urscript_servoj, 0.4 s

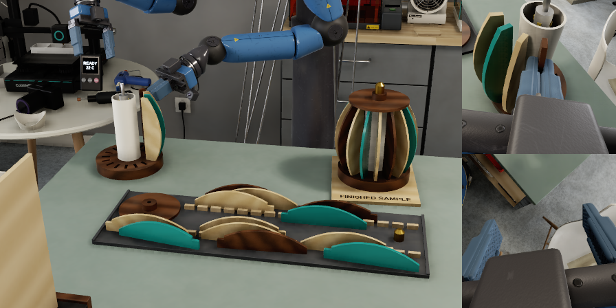R joints -15 23 94 32 -104 -95, 549 23 1072, 3 53 -85, 85 43 31, 94. L joints -7 -26 117 -54 -36 60, 463 274 1015, 86 37 -34, 40 -92 0, 5. Torso joints 802. Base. Camera 755 1780 1593, -28 -85 -43, -94 33 -2
servoj([-0.2546, 0.4064, 1.6403, 0.5500, -1.8124, -1.6665]) # right
rq_move(0) # right
servoj([-0.1276, -0.4557, 2.0358, -0.9487, -0.6310, 1.0459]) # left
rq_move(242) # left
set_torso([0.802])
set_base([0.000, 0.000, 0.0000])

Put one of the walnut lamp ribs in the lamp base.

servoj([-0.1238, -0.4566, 2.0351, -0.9439, -0.6224, 1.0300]) # left
rq_move(209) # left
